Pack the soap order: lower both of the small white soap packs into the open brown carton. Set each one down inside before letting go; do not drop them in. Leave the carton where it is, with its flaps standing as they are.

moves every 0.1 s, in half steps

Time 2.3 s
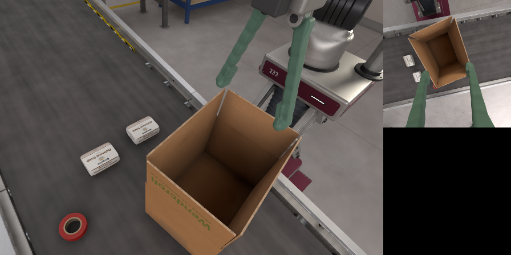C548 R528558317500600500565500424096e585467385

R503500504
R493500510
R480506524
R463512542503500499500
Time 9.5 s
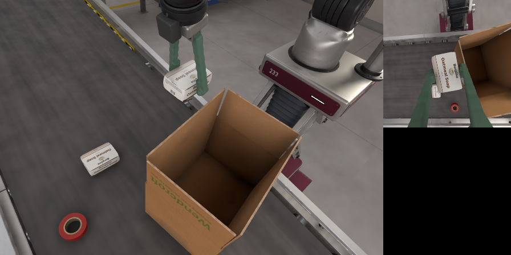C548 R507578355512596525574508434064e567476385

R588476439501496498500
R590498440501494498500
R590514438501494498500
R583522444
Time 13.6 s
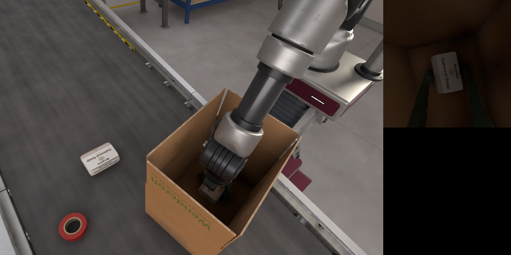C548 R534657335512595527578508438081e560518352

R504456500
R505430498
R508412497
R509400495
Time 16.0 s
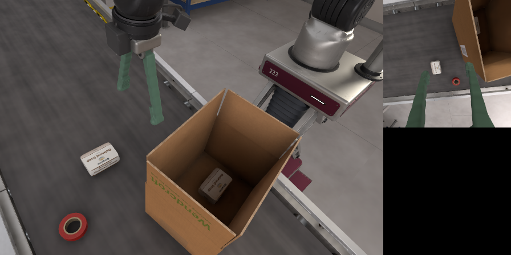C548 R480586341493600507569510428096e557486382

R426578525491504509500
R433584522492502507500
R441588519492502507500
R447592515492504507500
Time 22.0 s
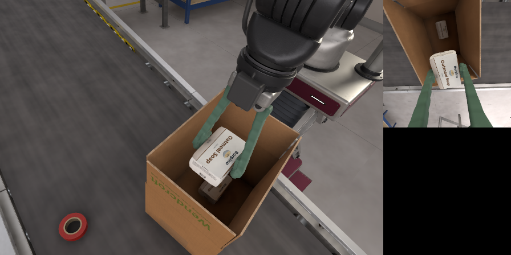C548 R519582309485599494578508438064e582474375

hold
R502500501
R501516503
R500538504
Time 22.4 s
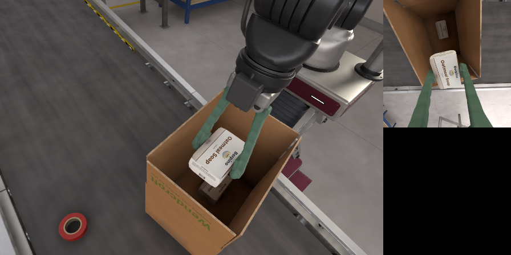C548 R519584309485599494578508438064e581475375

R497564505502500501500
R497582507
R498594508
R496600509
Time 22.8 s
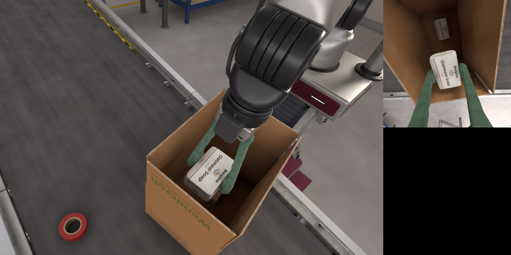C548 R518602310485599495578509438064e577481369

R497600507
R498602508
R497602507
R496604509
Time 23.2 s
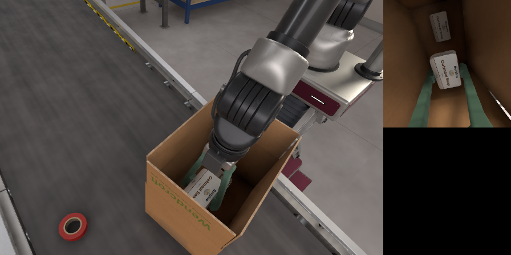C548 R517625311485599496578509438064e570493361

R497600507499500502500
R497598507
R497588507
R497574507
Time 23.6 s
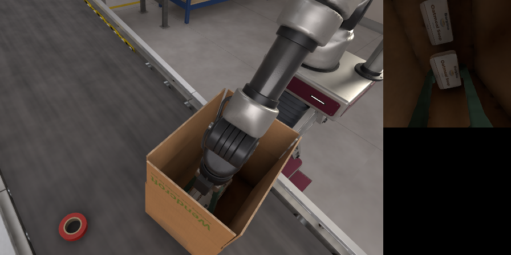C548 R516646313485599496578509438064e564508354

R499552506
R503534504
R503522504
R501516503
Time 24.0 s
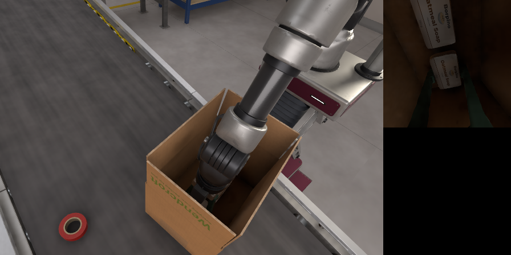C548 R515656313485599495578509438064e562515352

R501508503
hold
hold
R502504501500500500516
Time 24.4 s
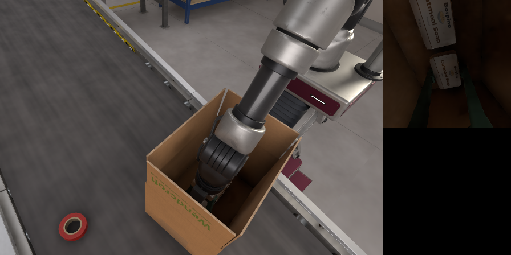C548 R515657313485599495578509438064e562516352

hold
hold
hold
R504486502
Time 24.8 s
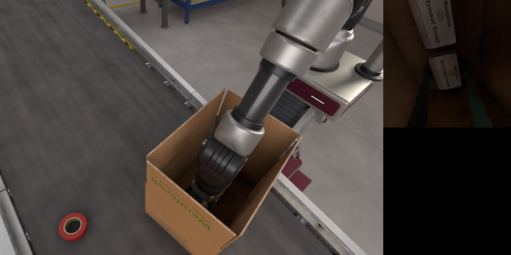C548 R515658313485599495578509437080e561517352

R504468502
R504446500
R508424497
R509408495
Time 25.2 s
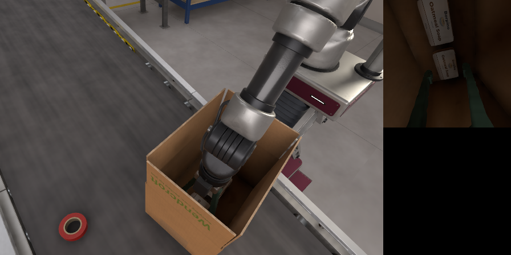C548 R516644312485599495578509438080e564508354

R507396494
R508392497
R508392497
R509394495
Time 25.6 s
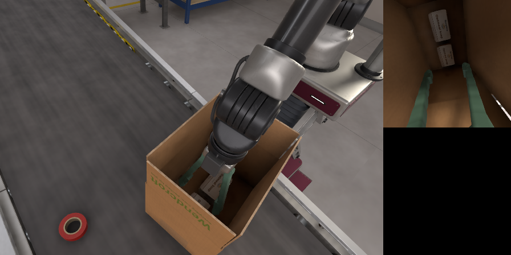C548 R517621311485599495578509437080e570493361

R510392493
R509392495
R509392495
R509392495
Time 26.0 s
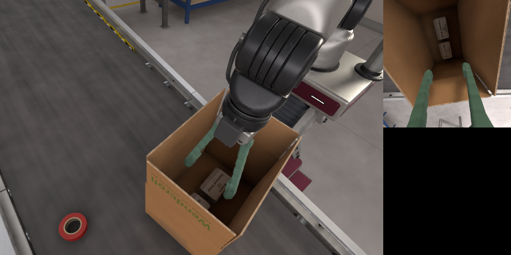C548 R519598309485599495578509438080e577481369

R509394495
R507398494502500501516
R507404494
R508422497
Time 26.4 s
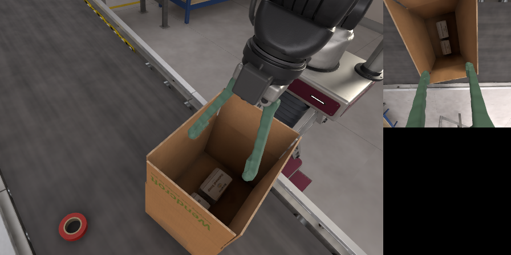C548 R520577308484599495578509438096e583474375

R507444499
R504468500
R504486502
hold
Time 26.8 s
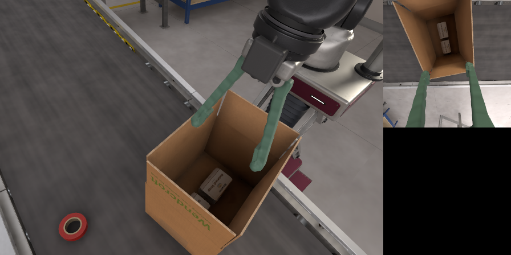C548 R520571308484599496578509438096e584472378

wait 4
R501500503
hold
hold
hold
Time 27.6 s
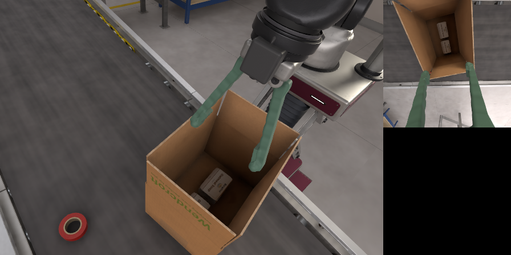C548 R520571308484599496578509438096e584472377

hold
hold
hold
hold
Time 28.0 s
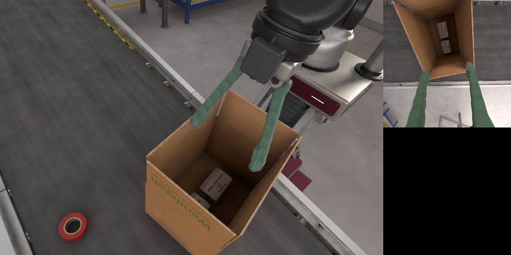C548 R520571308484599496578509438096e584472377

hold
hold
hold
hold
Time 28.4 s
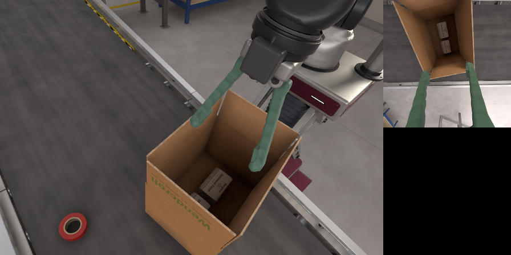C548 R520571308484599496578509438096e584472377

done
